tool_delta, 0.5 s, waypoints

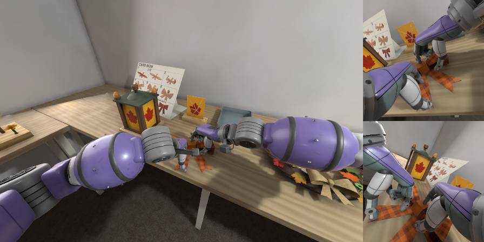R 63 369 360, -30 95 13, -53 -28 80, 32, tips 15 14 124, 15 79 125, 6 44 74, -10 40 66. L 13 390 299, 21 98 -3, -11 0 -99, 31, tips 15 -15 125, 15 -79 125, 6 -44 74, -10 -40 66. Base. Camera 406, 0 56 83, 100 0 0

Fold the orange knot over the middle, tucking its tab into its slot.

R498502502500500500499t500500501i499500500m500500500r500500500 L498500507500500500499t500499500i500500501m500500500r500501500 B500500500
